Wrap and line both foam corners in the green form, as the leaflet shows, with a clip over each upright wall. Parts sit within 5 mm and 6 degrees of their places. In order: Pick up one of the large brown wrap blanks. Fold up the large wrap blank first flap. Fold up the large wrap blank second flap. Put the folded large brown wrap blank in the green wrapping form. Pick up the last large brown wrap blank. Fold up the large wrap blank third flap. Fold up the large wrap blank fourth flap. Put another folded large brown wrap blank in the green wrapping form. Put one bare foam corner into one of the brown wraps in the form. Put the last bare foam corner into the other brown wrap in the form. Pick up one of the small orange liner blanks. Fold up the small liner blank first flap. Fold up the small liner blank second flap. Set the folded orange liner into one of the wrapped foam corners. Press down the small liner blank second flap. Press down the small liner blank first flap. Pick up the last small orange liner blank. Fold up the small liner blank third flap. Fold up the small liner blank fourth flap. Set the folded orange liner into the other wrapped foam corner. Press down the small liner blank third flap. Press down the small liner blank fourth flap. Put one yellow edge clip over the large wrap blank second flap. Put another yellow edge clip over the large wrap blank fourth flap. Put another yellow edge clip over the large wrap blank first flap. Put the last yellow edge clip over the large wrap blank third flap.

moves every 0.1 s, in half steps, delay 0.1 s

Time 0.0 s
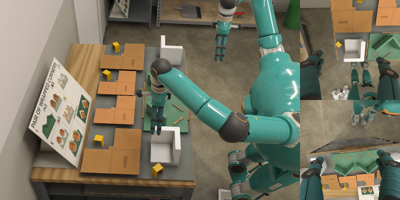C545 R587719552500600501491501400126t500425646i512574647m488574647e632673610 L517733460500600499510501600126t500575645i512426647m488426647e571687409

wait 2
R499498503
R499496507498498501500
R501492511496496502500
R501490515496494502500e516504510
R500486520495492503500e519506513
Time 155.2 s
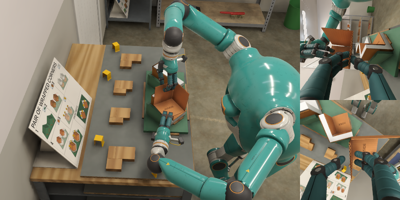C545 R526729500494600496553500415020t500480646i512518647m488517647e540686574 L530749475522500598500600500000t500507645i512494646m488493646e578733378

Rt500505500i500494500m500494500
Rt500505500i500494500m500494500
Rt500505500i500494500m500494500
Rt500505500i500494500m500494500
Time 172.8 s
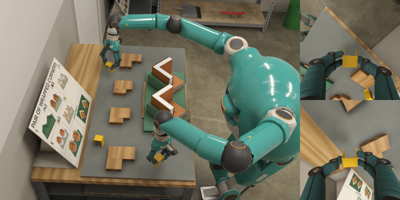C545 R461773587488597479589501454030t500476645i512523646m488523647e542721604 L522775444500600500421500438030t500524645i512477646m488477646e572697391

R577404475503444496500 L508402567500496500500
R591432468503442496500 L509428580502496499500
R608462462501442497500 L511454597501496497500e472466567
R618486459498444496500 L513478611499496498500
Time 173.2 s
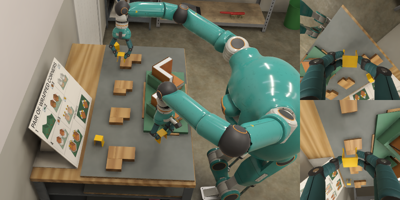C545 R478753581498598480600501495030t500476645i512523646m488523647e549712612 L524754459500600500423500436030t500524645i512477646m488477646e569689400

R623496460497444495500 L515494619500496500500
R623500460496444495500 L515500621500496500500
R622500458494446496500e549484532 L515500619500496500500
R618500459493448494500e546482527 L515500617503496501500
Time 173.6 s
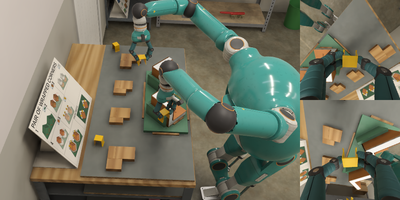C545 R504751572507598481593500536030t500476645i512523646m488523647e561710623 L527752484500600499425500433030t500524645i512477646m488477646e561684418

R609500464493452494500 L512500605503496501500
R582500472494464496500 L509500575
R551500480496476495500 L507500548500498500500
R525502488 L501500521
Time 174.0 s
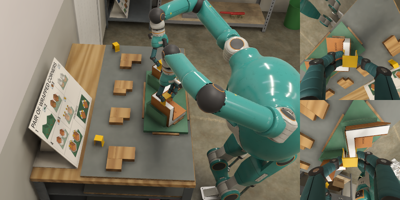C545 R527751565516597481576500565030t500476645i512523646m488523647e570707628 L530752506500600500427500432030t500524645i512477646m488477646e557684437

L498500505
R500500500
hold
L500502500501500502500
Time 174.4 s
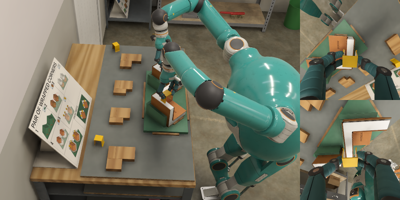C545 R530752564518597481573500569030t500476645i512523646m488523647e570707628 L530752509500600500428500431030t500524645i512477646m488477646e557684440

R499510498 L502512499502500504500
R499522498500502500500 L502520499503500505500
R500528500 L502526499
R500528500 L502528499501500502500
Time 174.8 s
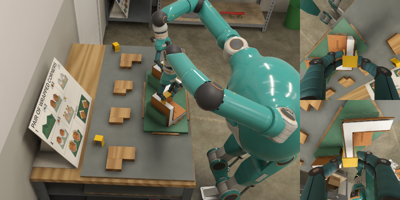C545 R530755563518597481573499568030t500476645i512523646m488523647e570707628 L530755509497600501428499431030t500524645i512477646m488477646e557684439

R500530500i500490497m500490497 L500532500
R500532500 L499532498
R500536500 L500536500e495510503
R500538500 L501540502e494512505
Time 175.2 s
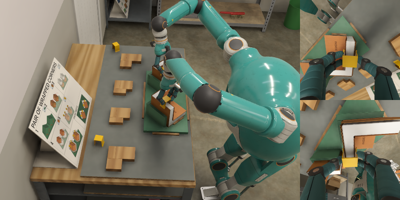C545 R530761563518597481573499568030t500476645i512523646m488523647e571709628 L530762509497600501428499431030t500524645i512477646m488477646e555687438

R500532500 L500532500e495510503
R500522500 L499522498
R500510500
L500504500
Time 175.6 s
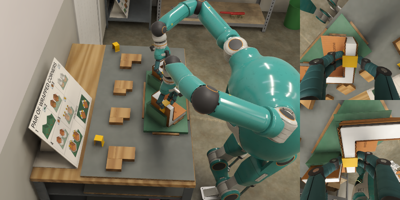C545 R530767563518597481573499568030t500476645i512523646m488523646e570710629 L530768509497600501428499431030t500524645i512477646m488477646e554689439

L500502500
hold
Rt500509497i500493498m500493498 Lt500491497i500507498m500507498
Rt500503499i500498499m500497499 L500500500t500497499i500502499m500502499
R500500500t500499500i500501500m500501500 L500498500t500501500i500499500m500499500
R500498500t500498500i500502500m500502500 Lt500502500i500498500m500498500
R500496500t500497500i500503500m500503500 L500494500t500503500i500497500m500497500
R500490500t500496500i500504500m500504500 L500480500t500504500i500496500m500496500
R498480501t500488500i500512500m500512500 L499466498t500512500i500488500m500488500
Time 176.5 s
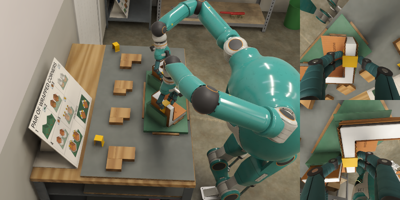C545 R530767563518597481573499568034t500474645i512525646m488525647e570710629 L531767509497600501428499431034t500526645i512475646m488475646e554689439

R498466501t500486500i500514500m500514500 L496454486t500514500i500486500m500487500
R495456498500502500500 L492450469500504500500m500489500
R484458494500508500500 L482462440497508499500
R469468490499514503500 L473478411495510498500
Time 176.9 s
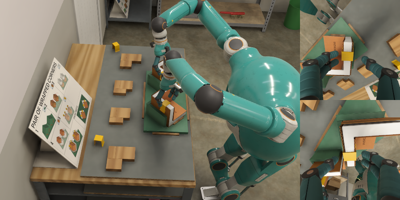C545 R530760563518597481574500567059t500461645i512537646m488537647e570709628 L530758506497600501427499432059t500539645i512463646m488463646e556685436

R450476484499522503500 L468486391492512497500
R435482480499530503500 L467486385492514497500
R424484476500534504500 L467490383493514499500
R420486476500536504500e455502466 L466492381493514499500
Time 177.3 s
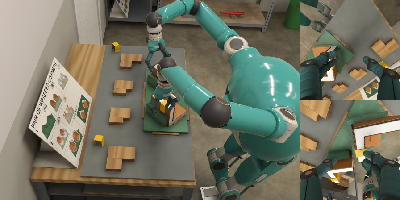C545 R519754560513597478584501555064t500459645i512540646m488540646e564709625 L523754484498600497421497439063t500541645i512460646m488461646e560685420

R420490476497536504500e457500465 L467494379492514497500e526508439
R417494475497536504500 L468496380492514497500e527508445
R418498477497538504500 L467498383492514497500e523512451
R418502477495538504500 L466502381492514497500e522516454
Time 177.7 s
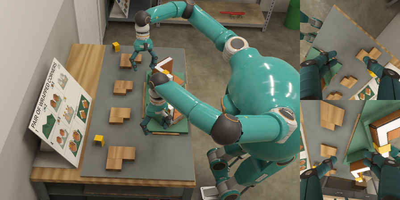C545 R501752555504597474595504530064t500459645i512540646m488540646e554710617 L516752458499600493415496448064t500541645i512460646m488461646e566688406

R419500474495536504500 L466500381493514499500e521512461
R419502474495536503500 L466502381492514497500
R419502474493536503500 L466502381492514497500
R420508476493536503500 L466502381492514497500
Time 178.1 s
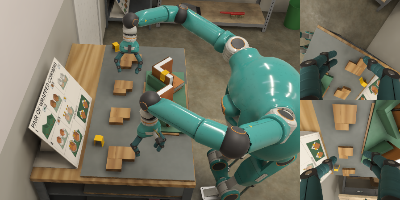C545 R481752549494595470600506499064t500459645i512540646m488540646e544712605 L507752428501599487409496459064t500541645i512460646m488461646e571692395

R423522477490536502500 L467510383494514496500
R426534480490538502500 L467522385494514496500
R434548483490538502500 L469536388492514497500
R441558484489536501500 L469548393492514497500
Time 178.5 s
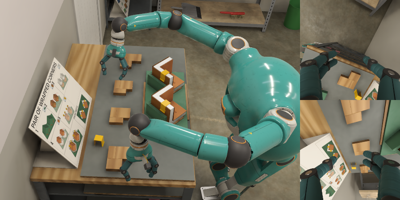C545 R466756544486593467596506474064t500459645i512540646m488540646e539715598 L501755405502599483405497468064t500541645i512460646m488461646e571696392

R446564484487534502500 L469560397492514497500
R448564485487534502500 L471566401492514497500
R456556487489530501500 L474568408492514497500
R464546489492524502500 L476562416494512496500
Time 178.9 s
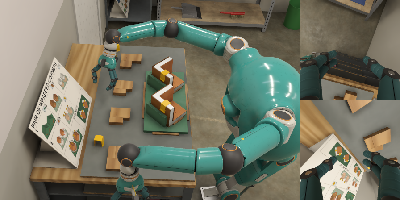C545 R453769540476590464586502449064t500459645i512540646m488540646e535723592 L494767382504598478403499478064t500541645i512460646m488461646e567706392

R476532491495516503500 L480546439495510498500
R485520496498510501500 L487528464496506500500
L492512484
hold
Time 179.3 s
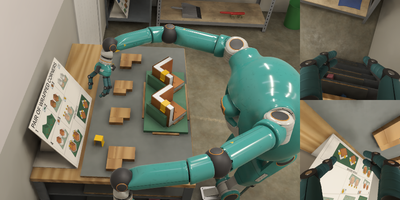C545 R447777539471589464578500438064t500459645i512540646m488540646e533727588 L490777368504597475401500485064t500541645i512460646m488461646e562715396

R500500500498500501500
hold
hold
hold
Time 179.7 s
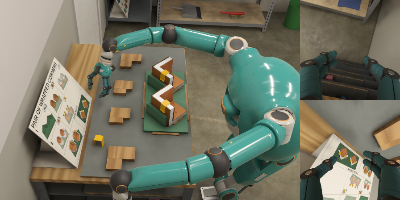C545 R447777538471588463578500438064t500459645i512540646m488540646e533727588 L490778368504597474401500485064t500541645i512460646m488461646e561716397

B500497498
B500493494
B499488489
B499482484
